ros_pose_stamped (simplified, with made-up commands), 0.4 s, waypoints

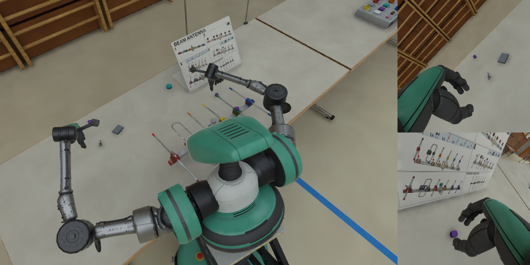R 713 -307 89, -1 -1 -100, 70 -71 0, 34, tips 16 22 125, 24 71 125, 7 71 125, -10 40 66, -22 39 60. L 571 412 236, 0 -1 -100, -100 -2 0, 28, tips 15 -25 124, 23 -68 126, 6 -69 125, -10 -40 66, -21 -39 59. Base. Camera -217 279 1157, 52 -27 -81, -48 -88 -2
right_pose: {position: {x: 0.7127, y: -0.3075, z: 0.0894}, orientation: {x: 0.926, y: 0.378, z: -0.004, w: 0.001}}
right_gripper: {position: 0.0341}
right_thumb: {thumb_x: 0.0157, thumb_y: 0.0221, thumb_z: 0.1248}
right_index: {index_x: 0.0238, index_y: 0.0714, index_z: 0.1253}
right_middle: {middle_x: 0.0065, middle_y: 0.0710, middle_z: 0.1251}
right_ring: {ring_x: -0.0100, ring_y: 0.0398, ring_z: 0.0661}
right_little: {little_x: -0.0216, little_y: 0.0387, little_z: 0.0597}
left_pose: {position: {x: 0.5706, y: 0.4119, z: 0.2362}, orientation: {x: 0.713, y: -0.702, z: 0.002, w: 0.003}}
left_gripper: {position: 0.0283}
left_thumb: {thumb_x: 0.0148, thumb_y: -0.0251, thumb_z: 0.1241}
left_index: {index_x: 0.0233, index_y: -0.0681, index_z: 0.1258}
left_middle: {middle_x: 0.0065, middle_y: -0.0687, middle_z: 0.1252}
left_ring: {ring_x: -0.0101, ring_y: -0.0403, ring_z: 0.0656}
left_little: {little_x: -0.0213, little_y: -0.0390, little_z: 0.0593}
base: {forward: 0.0000, left: 0.0000, turn_left: 0.000}

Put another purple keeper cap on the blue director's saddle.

right_pose: {position: {x: 0.7117, y: -0.3074, z: 0.0901}, orientation: {x: 0.926, y: 0.378, z: -0.004, w: 0.002}}
right_gripper: {position: 0.0340}
right_thumb: {thumb_x: 0.0164, thumb_y: 0.0220, thumb_z: 0.1249}
right_index: {index_x: 0.0238, index_y: 0.0708, index_z: 0.1253}
right_middle: {middle_x: 0.0065, middle_y: 0.0711, middle_z: 0.1251}
right_little: {little_x: -0.0212, little_y: 0.0392, little_z: 0.0593}
left_pose: {position: {x: 0.5694, y: 0.4120, z: 0.2367}, orientation: {x: 0.713, y: -0.701, z: 0.003, w: 0.002}}
left_thumb: {thumb_x: 0.0147, thumb_y: -0.0252, thumb_z: 0.1241}
left_middle: {middle_x: 0.0067, middle_y: -0.0688, middle_z: 0.1255}
left_ring: {ring_x: -0.0102, ring_y: -0.0401, ring_z: 0.0655}
left_little: {little_x: -0.0210, little_y: -0.0390, little_z: 0.0593}
base: {forward: 0.0112, left: 0.0019, turn_left: -0.030}
